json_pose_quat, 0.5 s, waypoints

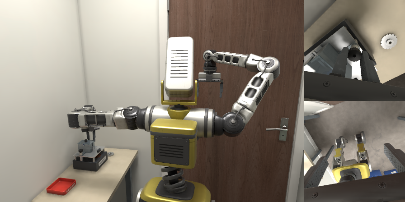R 322 -114 465, 0 0 -100, 0 -100 0, 110. L 294 626 138, 0 0 -100, 69 -72 0, 24. Base. Camera -868 -159 707, 93 29 -23, 29 -96 -2
{"right": {"position": [0.322, -0.114, 0.465], "rotation": [0.001, -1.000, 0.001, 0.001], "gripper": 0.110}, "left": {"position": [0.294, 0.626, 0.138], "rotation": [0.001, -0.928, -0.373, 0.000], "gripper": 0.024}, "base": [0.000, 0.000, 0.000]}

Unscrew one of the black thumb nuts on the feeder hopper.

{"right": {"position": [0.322, -0.113, 0.465]}, "left": {"position": [0.293, 0.626, 0.138], "rotation": [0.002, -0.593, -0.805, 0.000], "gripper": 0.000}}
